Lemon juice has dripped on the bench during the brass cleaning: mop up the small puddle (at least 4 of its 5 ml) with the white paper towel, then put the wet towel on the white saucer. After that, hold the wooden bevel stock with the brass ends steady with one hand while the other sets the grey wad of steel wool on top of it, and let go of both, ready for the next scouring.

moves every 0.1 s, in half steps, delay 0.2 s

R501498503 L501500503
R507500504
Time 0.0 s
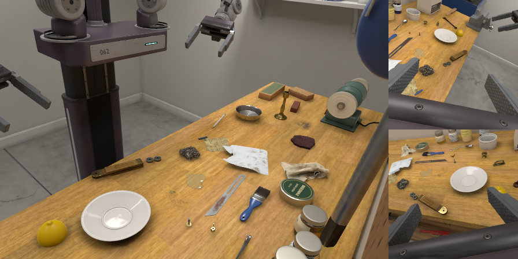C529 R411577387583551477473501404110e369484425 L510556482461544419408492539110e507470542

R517502506499498502497
R537508512500498504500
R560512519502496505493
R579516525501494507500
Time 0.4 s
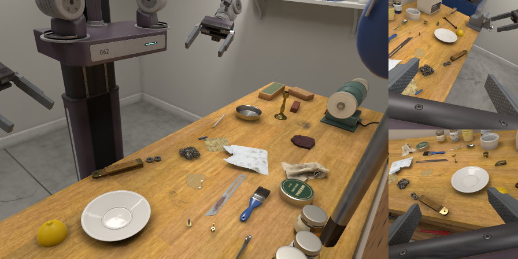C529 R414578388583551478474501404110e370484424 L510556483461544419408492539110e507471542

R592518526500494509497
R599520530500494509500
R601522531500492509496
R599522530500492509500 L499498502
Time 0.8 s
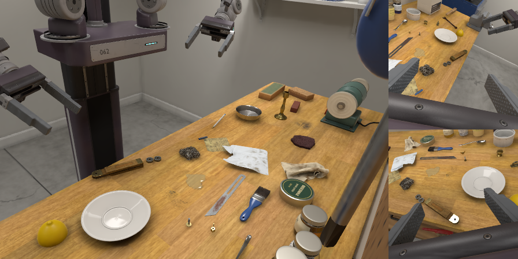C529 R431581392581556481477500403100e380482421 L510556483461544419408492539110e507470542

R597520529500494509497
R599520530501494507500
R599520530501494507497
R599520530500492509500
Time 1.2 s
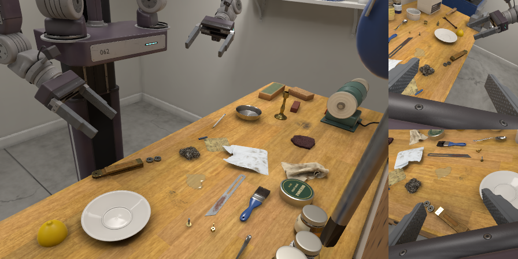C529 R453586398578561486482499402093e397482418 L510556482461544419408492539110e507470542

R597520529500492509496
R598520527501494507500
R600520528501494507497
R599520530500494509500
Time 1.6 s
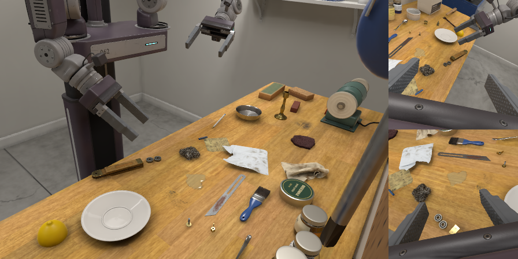C529 R474591404574567490488499401086e418483419 L511556482461544419408492539110e507470542

R597520529500494509497
R598518527501494507500
R600518528499494506496
R598520527499494506500
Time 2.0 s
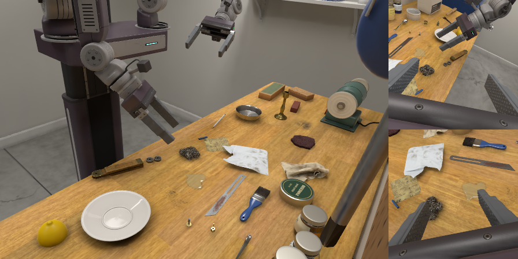C529 R498597411569572495494499400080e439487428 L511556483461544419408492539110e507470542

R598520527500492509497
R599518525500494509500
R599518525501494507496
R599518525501494507500
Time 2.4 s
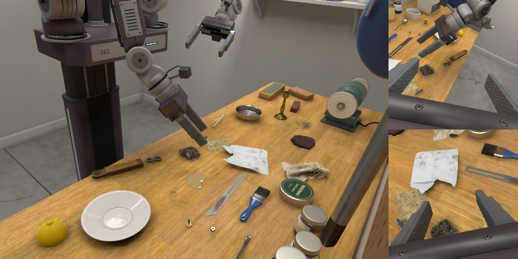C529 R519602417564577498499499400073e452493436 L511556483461544419408492539110e507470542

R601518526501494507500
R596516524499494506500
R586514521500494504497
R567508514499496502500
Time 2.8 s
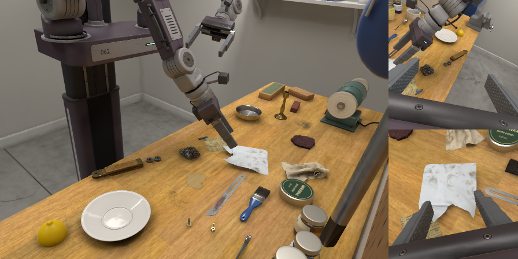C529 R540607423559581503504500400069e461505442 L511556483461544419408492539110e507470542

R541504507499498502500
R521502502
hold
hold
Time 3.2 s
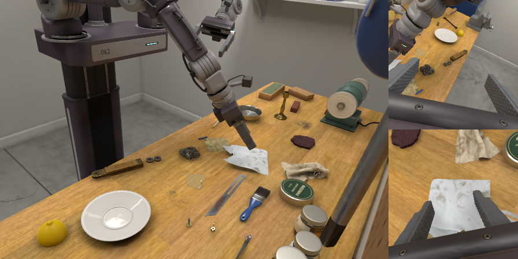C529 R550609426557582504506500400066e465514445 L511556483461544419408492539110e507470542

hold
hold
hold
hold
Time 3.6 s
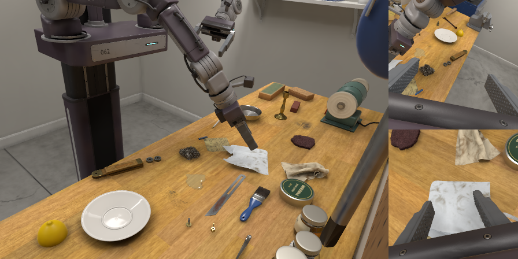C529 R550609426557582504506500400066e465515445 L511556483461544419408492539110e507470542

R495496502
hold
R496496500
hold
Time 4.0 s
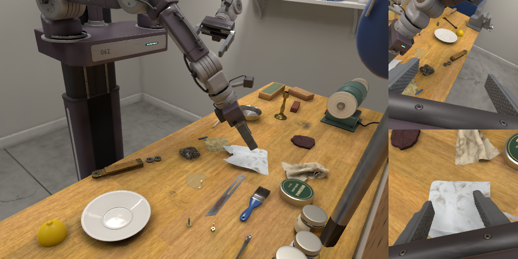C529 R550608426557582504506500400066e465514445 L511556483461544419408492539110e507470542

hold
R500508500
R503522499
R505540498
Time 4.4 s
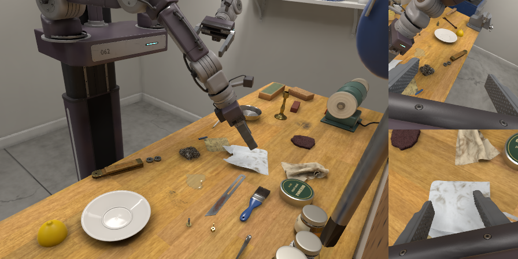C529 R550609426557582504506500400066e465515445 L511556483461544419408492539110e507470542

R507550499499500502500
R504548500
R500538500
R497526501
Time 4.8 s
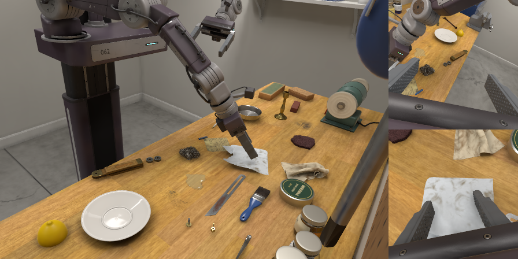C529 R552619425556583504506500400066e465526445 L511556483461544419408492539110e507470542

R497516501
hold
hold
hold
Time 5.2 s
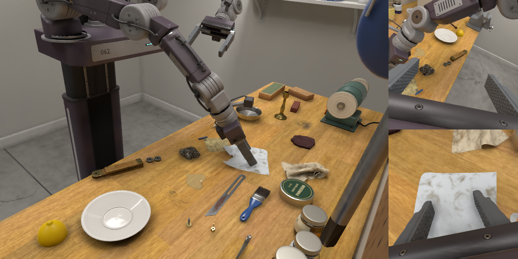C529 R552623425557582503506500400066e465531445 L511556483461544419408492539110e507470542

R497502501
R496502500500502500490
R496502500500502500490
R497502501500500500490
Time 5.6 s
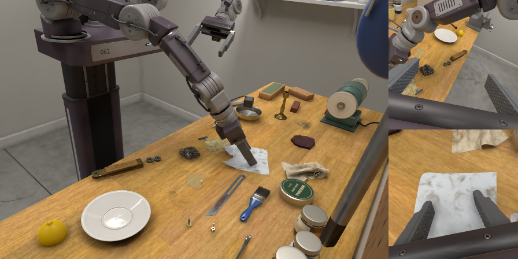C529 R552623425557582503506500400064e465531445 L511556483461544419408492539110e507470542

R497502501500500500490
R497502501500500500490
R496502500500500500490
R496502500500500500490
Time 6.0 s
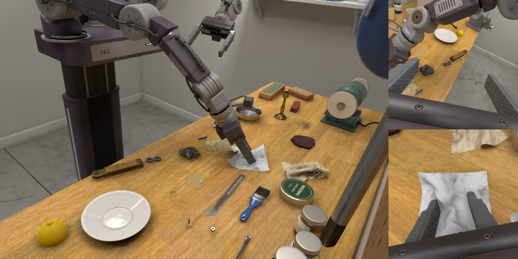C529 R552623425557582503506500400046e465531445 L511556483461544419408492539110e507470542

R496502500500500500490
R496502500500500500490
R496504500500500500490
R496504500500500500490
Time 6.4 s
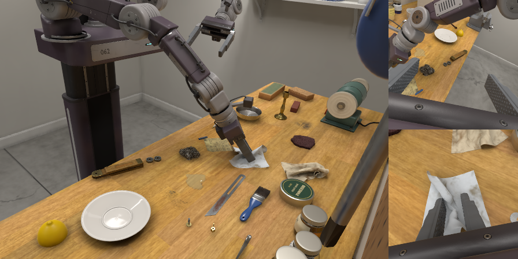C529 R552623425557582503505500400027e465531445 L511556483461544419408492539110e507470542

R497502501499498502491
R497504501499498502491
R496504500500500500495
R495502502
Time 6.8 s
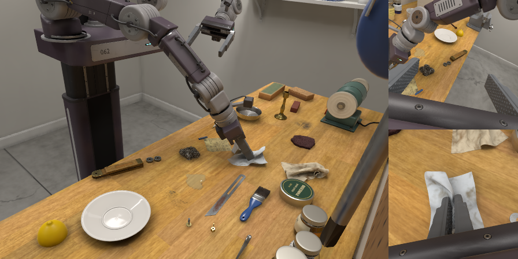C529 R552623425557582503506500400007e465531445 L511556483461544419408492539110e507470542

hold
hold
R496492500500502500500
R494478499500504500500
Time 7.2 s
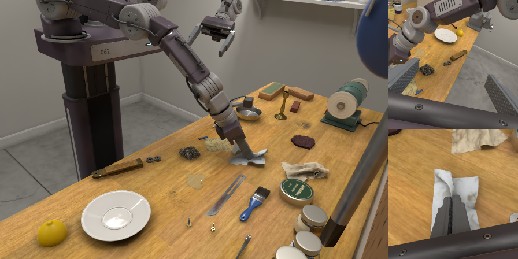C529 R552623425557582503506500400002e465531445 L511556483461544419408492539110e507470542

R493454496500508500500
R488438494500510500500
R476434486501512498500
R460440473499516497500
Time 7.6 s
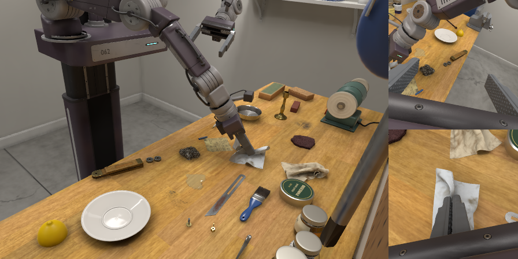C529 R551615424558582500501500400002e465521446 L511556483461544419408492539110e507470542

R438462458499518497500
R419484443501518498500
R410496434501518498500
R408500433501518498500
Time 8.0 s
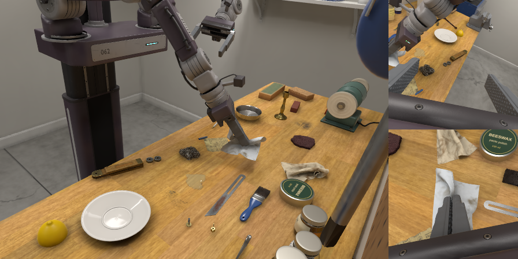C529 R543606418559580494490500400002e463508444 L511556483461543419408492539110e507470542

R409502436499516497500
R414504439498516499500
R426514442498516499500
R442524451499516497500
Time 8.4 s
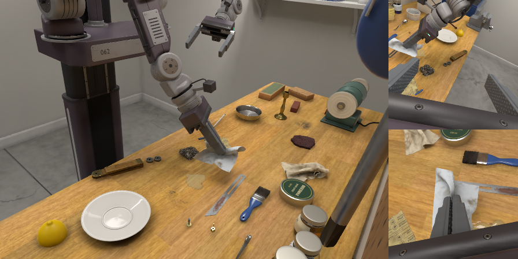C529 R522607402559579486476500403002e453500434 L511556483461544419408492539110e507470542

R464526464501512498500
R480520478500506500500
R492510489
R496502498
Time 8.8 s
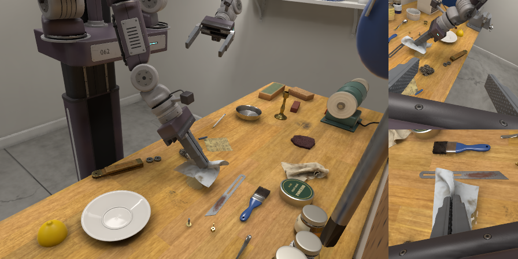C529 R514611394559579481469501405002e450502429 L511556483461544419408492539110e507470542

hold
hold
hold
hold
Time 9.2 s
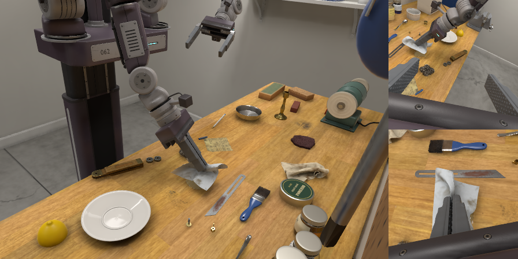C529 R513612393559579481469500405002e450503428 L511556483461544419408492539110e507470542

hold
R499498502
hold
R499498502
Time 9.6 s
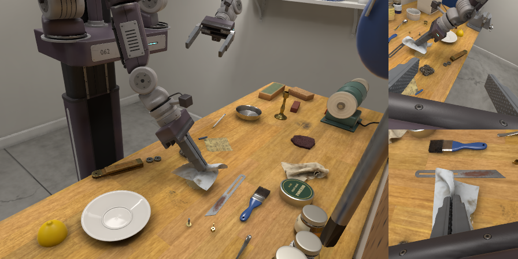C529 R513612393559579481469500405002e450503428 L511556483461544419408492539110e507470542

hold
hold
R496506503
R495516502
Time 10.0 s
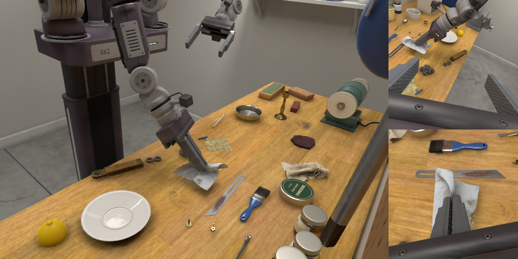C529 R513612394559579481469500405002e450503428 L511556483461544419408492539110e507470542

R492530503
R489538504
R491534504
R492526503
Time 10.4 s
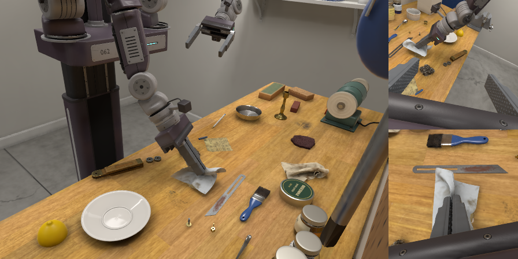C529 R512617394559579481469500405002e451506428 L511556483461544419408492539110e507470542

R495518502
R497510501500502500540
R497506501500502500540
R497502501500500500540
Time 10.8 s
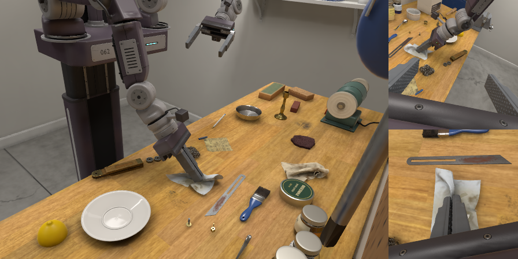C529 R512622394559579481468500405002e451511427 L511556483461544419408492539110e507470542

R497502501500500500534
hold
hold
hold
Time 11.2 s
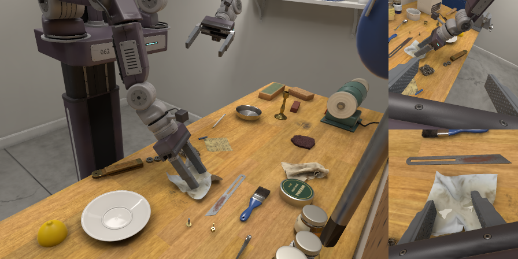C529 R512622394559578480468500405059e451512427 L511556483461544419408492539110e507470542

hold
R502502501
R509502500
R517502502
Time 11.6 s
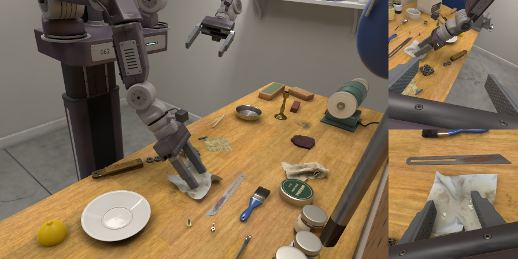C529 R512622394559578480468500405059e452512427 L511556483461544419408492539110e507470542

R522502509
R521502520
R514502530
R500502527
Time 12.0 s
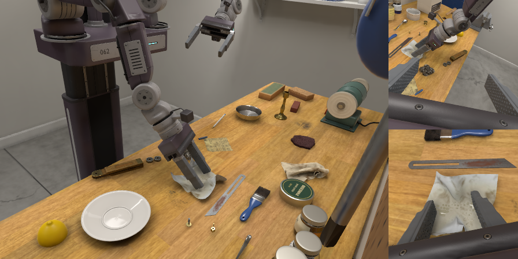C529 R516622396559579480468500405059e454513429 L510556482461544419408492539110e507470542

R483500512
R472500497
R467502486
R470502480
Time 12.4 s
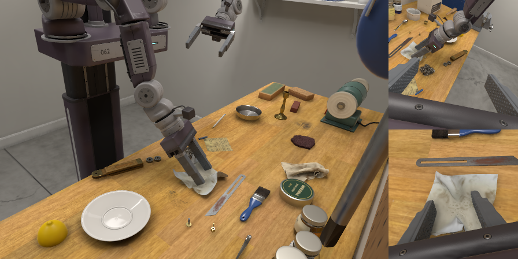C529 R515622398559578480468500405059e454512430 L511556483461544419408492539110e507470542

R471502478
R471502478
R471502477
R475502474
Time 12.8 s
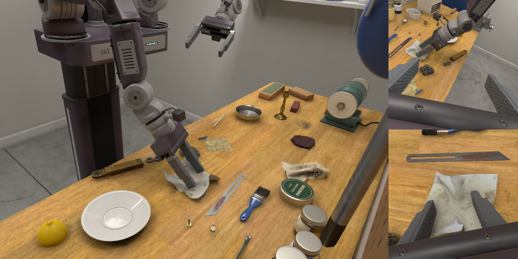C529 R509622394559578480468500405059e451511426 L511556483461544419408492539110e507470542

R479502471
R489502472
R503502477
R515502488
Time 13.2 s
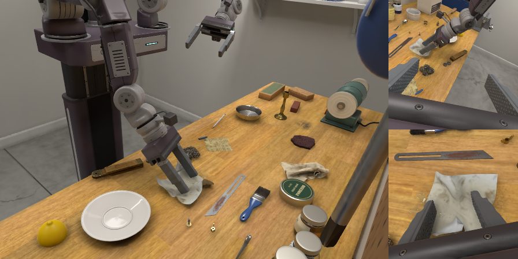C529 R505622388559578480468500405059e447512422 L511556483461544419408492539110e507470542

R524502501
R529502514
R527502522
R524502528
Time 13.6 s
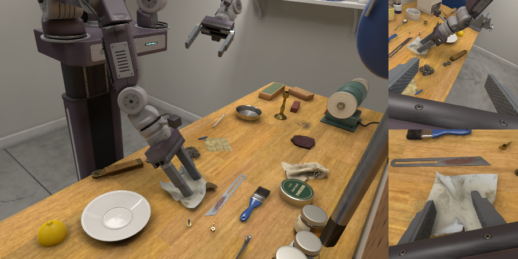C529 R509623387559579480468500405059e449513424 L510556482461544419408492539110e507470542

R523502530
R520502531
R518500531
R514502534
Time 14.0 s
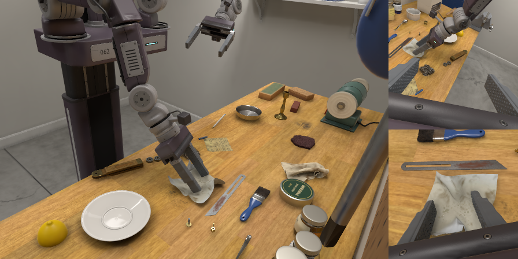C529 R514622392559579480468500405059e452513427 L511556483461544419408492539110e507470542

R510502534
R499500529
R483502512
R473502495
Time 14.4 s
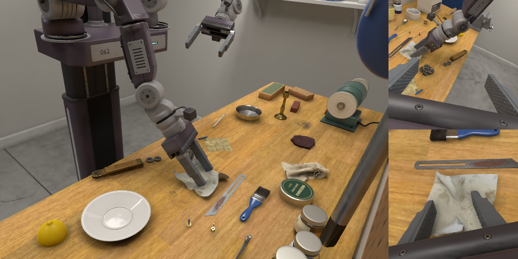C529 R516622398559578480468500405059e454512430 L511556483461544419408492539110e507470542

R468502484
R470502480
R469502477
R471502478
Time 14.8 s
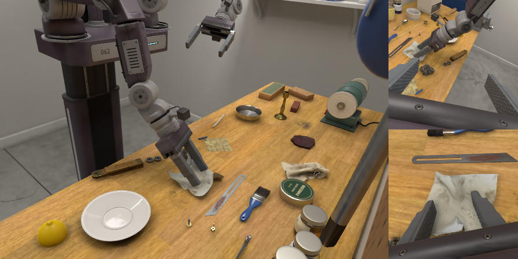C529 R511622396559578480468500405059e452511427 L511556483461544419408492539110e507470542

R471502477
R477502475
R480502472
R488502471
